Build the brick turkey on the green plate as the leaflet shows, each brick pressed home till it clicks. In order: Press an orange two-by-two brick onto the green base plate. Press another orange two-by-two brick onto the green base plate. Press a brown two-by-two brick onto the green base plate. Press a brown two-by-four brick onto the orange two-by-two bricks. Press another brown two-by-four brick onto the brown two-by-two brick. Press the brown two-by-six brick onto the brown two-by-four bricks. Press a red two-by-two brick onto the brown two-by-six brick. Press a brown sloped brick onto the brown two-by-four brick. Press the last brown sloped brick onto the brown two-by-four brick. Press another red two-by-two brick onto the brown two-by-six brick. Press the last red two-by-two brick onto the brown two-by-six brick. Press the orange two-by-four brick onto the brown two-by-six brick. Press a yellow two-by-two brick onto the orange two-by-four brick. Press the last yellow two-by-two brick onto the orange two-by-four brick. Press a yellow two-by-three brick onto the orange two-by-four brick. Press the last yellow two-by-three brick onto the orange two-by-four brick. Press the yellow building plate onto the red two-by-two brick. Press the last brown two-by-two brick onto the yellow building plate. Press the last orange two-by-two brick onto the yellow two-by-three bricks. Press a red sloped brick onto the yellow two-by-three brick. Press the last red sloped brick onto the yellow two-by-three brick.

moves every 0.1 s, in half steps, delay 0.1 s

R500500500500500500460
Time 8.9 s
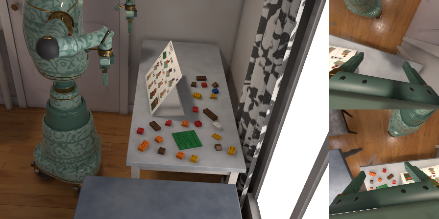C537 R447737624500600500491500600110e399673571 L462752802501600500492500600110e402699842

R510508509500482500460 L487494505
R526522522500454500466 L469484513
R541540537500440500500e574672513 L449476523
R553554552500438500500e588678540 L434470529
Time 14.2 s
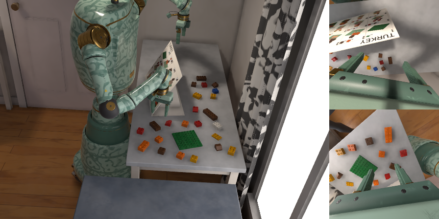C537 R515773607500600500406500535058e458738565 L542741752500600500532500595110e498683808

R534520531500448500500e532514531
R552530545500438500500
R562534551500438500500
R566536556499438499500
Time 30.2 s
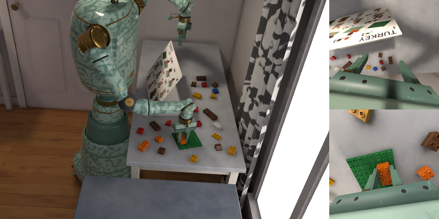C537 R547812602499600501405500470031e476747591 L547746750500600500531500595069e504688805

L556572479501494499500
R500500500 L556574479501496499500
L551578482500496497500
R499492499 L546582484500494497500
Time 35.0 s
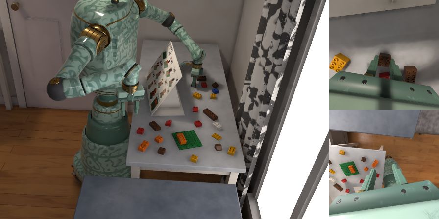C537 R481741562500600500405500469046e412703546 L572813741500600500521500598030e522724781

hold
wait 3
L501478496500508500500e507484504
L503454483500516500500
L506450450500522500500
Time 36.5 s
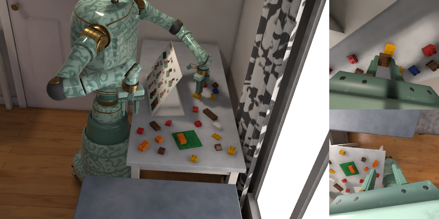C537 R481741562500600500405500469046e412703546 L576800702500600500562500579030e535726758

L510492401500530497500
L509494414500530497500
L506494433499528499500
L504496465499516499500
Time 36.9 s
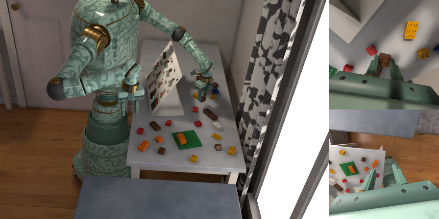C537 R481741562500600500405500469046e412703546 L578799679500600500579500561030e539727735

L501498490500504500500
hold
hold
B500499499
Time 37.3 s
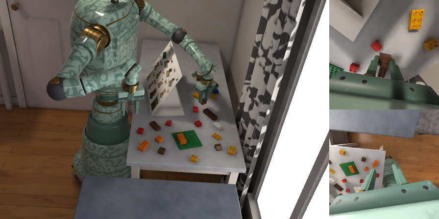C537 R481741562500600500405500469046e412703546 L579799676500600500582500557030e539727733

B501494490
B501484474
B501473458
B501465445
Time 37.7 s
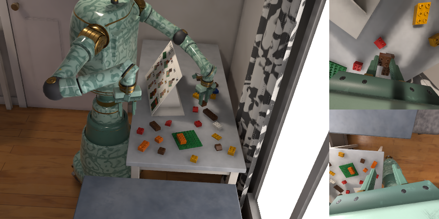C537 R476740558500600500404499473046e406703544 L578799668500600499584501554030e540727727

B501461439
B501462440
B501466447
B501474459
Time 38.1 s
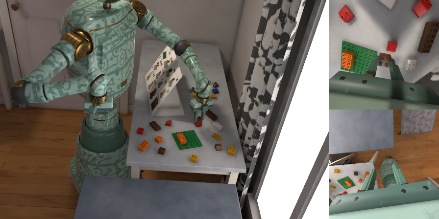C537 R448741537500600500400500491046e377703536 L568799628500600500592500538030e542727693

B501485476
hold
hold
hold
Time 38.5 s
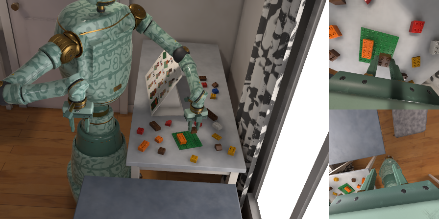C537 R433741530500600500400500499046e364703535 L561799610500600500595500531030e540727677

R498500499
hold
hold
hold
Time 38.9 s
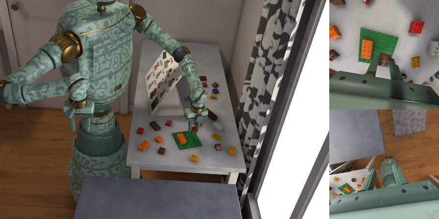C537 R434741530500600500400500499046e364703535 L561799610500600500595500531030e540727677

L501516503
L500532504
L499530502502500501500
L499520502
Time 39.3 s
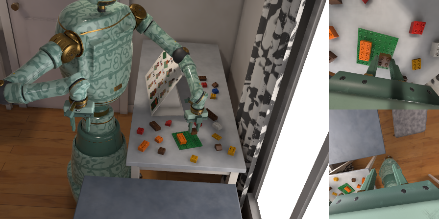C537 R434741530500600500400500499046e364703535 L561803611500600500595500531030e539728677

L499510502
hold
hold
hold
hold
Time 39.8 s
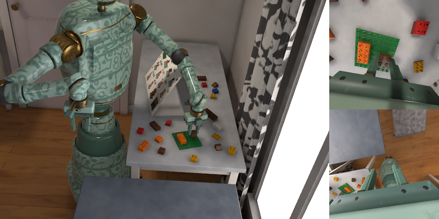C537 R434741530500600500400500499046e364703535 L561805611499600501595500531030e538729676

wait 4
L500498500
hold
hold
hold
L501508498498502499500
L504518497
L503518499498502499500
L501512498
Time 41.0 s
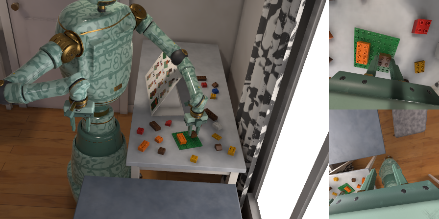C537 R434741530500600500400500499046e364703535 L562807611499600500595500530030e537730675

L500508500
L500506500
L499504502
L499504502
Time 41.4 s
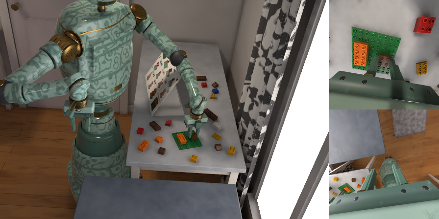C537 R434741530500600500400500499046e364703535 L562810611500600500596500529030e536731674

L500506500
L500510500
L500516500
L500520500
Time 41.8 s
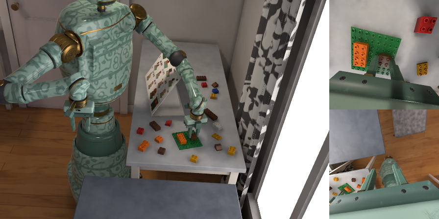C537 R434741531500600500400500499046e364703535 L562811611500600500596500529030e535731673

hold
L499516502
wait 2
L499510502
L499506502
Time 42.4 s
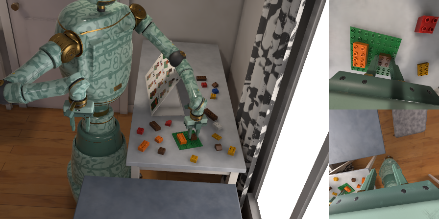C537 R434741531500600500400500499046e364703535 L562811611500600500596500529030e535731673

L499504502
L500502500500500500515
hold
L500498500
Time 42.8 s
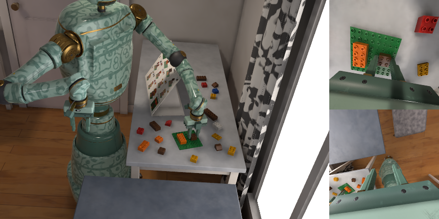C537 R434741530500600500400500499046e364703535 L562811611500600500596500529045e535732673

hold
L499494502
L499484502
L500472500
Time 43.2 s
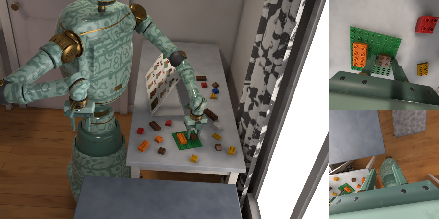C537 R434741530500600500400500499046e364703535 L562810611500600500596500529045e536731674

L500470500
L500474500
L500484500
hold
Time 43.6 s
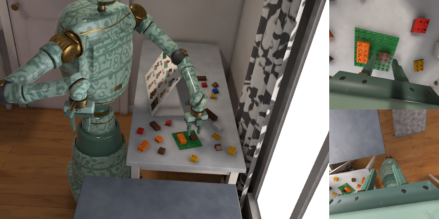C537 R434741530500600500400500499046e364703535 L562805611500600500596500529045e538730676

hold
hold
L498498499e511484497
Le519468494
L502498501e519464494
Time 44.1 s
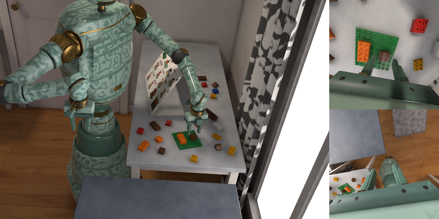C537 R434741530500600500400500499046e364703535 L562804611500600500596500529045e539728676

Le515466492
Le514466489
L500498500e513466489
Le509474491
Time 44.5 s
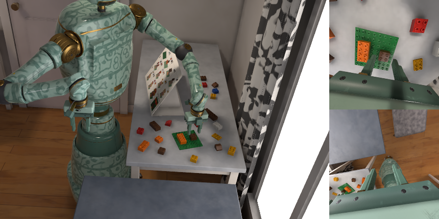C537 R434741530500600500400500499046e364703535 L562804611500600500596500529045e543718673

L500498500
hold
hold
L479498510500494500512
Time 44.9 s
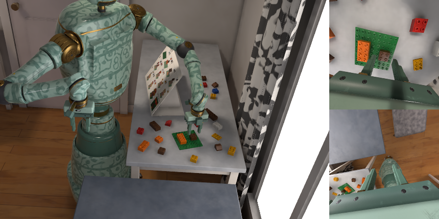C537 R434741530500600500400500499046e364703535 L562804611500600500596500529045e544717672

L456496520500490500500
L434492527498488499500
L420492533500488500500
L414492537500488500500
